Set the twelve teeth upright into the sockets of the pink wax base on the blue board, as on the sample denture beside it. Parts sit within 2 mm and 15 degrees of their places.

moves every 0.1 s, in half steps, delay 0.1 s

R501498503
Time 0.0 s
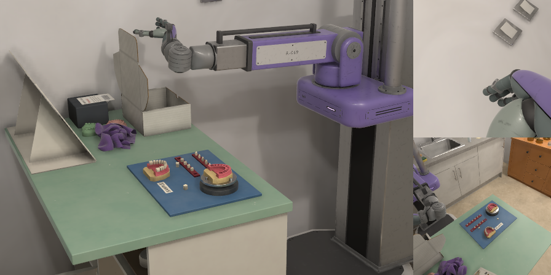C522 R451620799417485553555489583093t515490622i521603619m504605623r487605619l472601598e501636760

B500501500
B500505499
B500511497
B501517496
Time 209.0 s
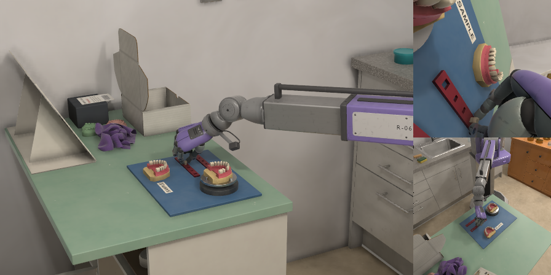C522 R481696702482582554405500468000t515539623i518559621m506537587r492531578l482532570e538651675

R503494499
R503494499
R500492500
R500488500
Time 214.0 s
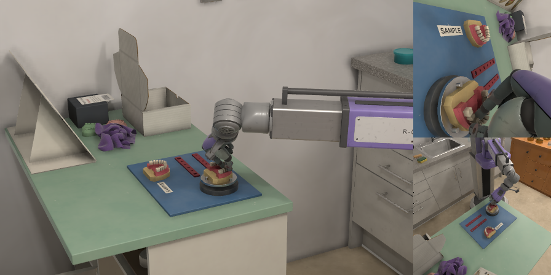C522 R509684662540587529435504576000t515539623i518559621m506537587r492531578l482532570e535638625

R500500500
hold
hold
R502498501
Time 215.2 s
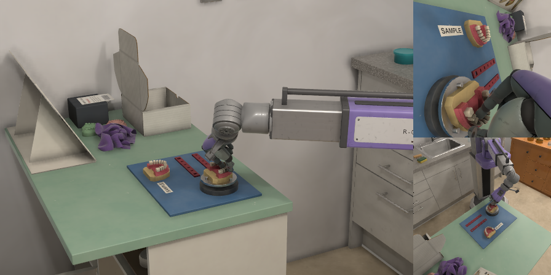C522 R509684662540587529435504576000t515534623i517562621m506536587r492531578l482532570e534638625

Ri501501500
Rt499499499i501501500
Ri501500500
Ri501499500
Ri501498500
Ri501499500
hold
R502494501t501492500i496509501
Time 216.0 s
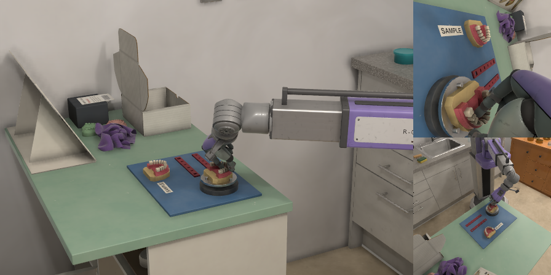C522 R509684662540587529435504576004t513531622i520563622m506536587r492531578l482532570e534638625

R502484501i496510501
R502472501t501493500
R502462501i498503500
R498452499
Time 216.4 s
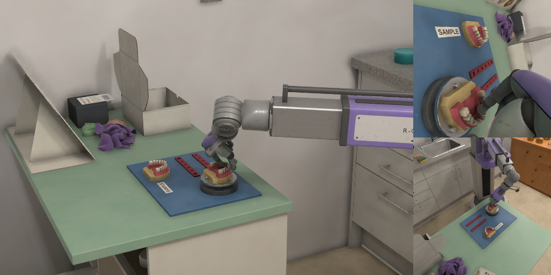C522 R509681662540587529435504576015t514524622i516572623m506536587r492531578l482532570e535636625

R495444496
R488444492
R478450484
R473464480
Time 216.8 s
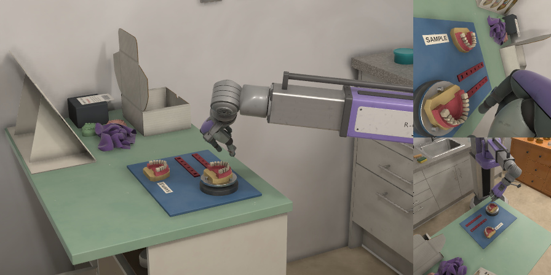C522 R507670660540587529435504576016t514523622i515572623m506536587r492531578l482532570e532625624

R473482480
R479496486
hold
R501500498
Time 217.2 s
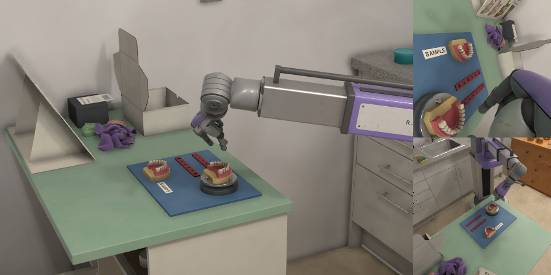C522 R502667657540587529435504576016t514523622i515572623m506536587r492531578l482532570e528623621

hold
hold
hold
hold
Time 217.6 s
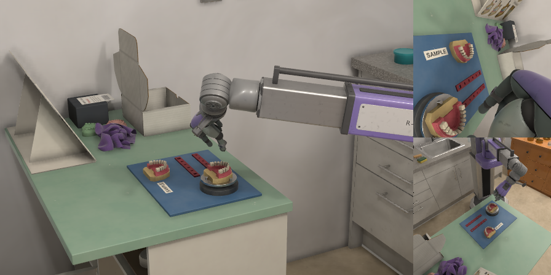C522 R502667657540587529435504576016t514523622i515572623m506536587r492531578l482532570e527623621

hold
hold
hold
hold
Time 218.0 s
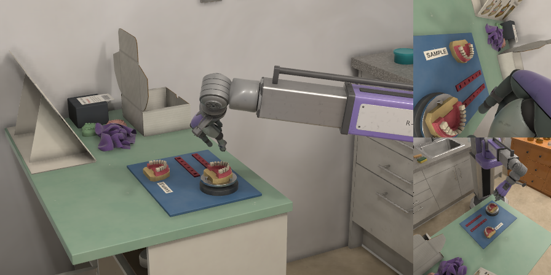C522 R502667657540587529435504576016t514523622i515572623m506536587r492531578l482532570e527623621

hold
hold
hold
hold
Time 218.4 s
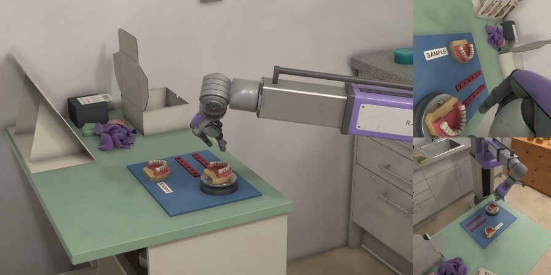C522 R502667657540587529435504576016t514523622i515572623m506536587r492531578l482532570e527623621

done
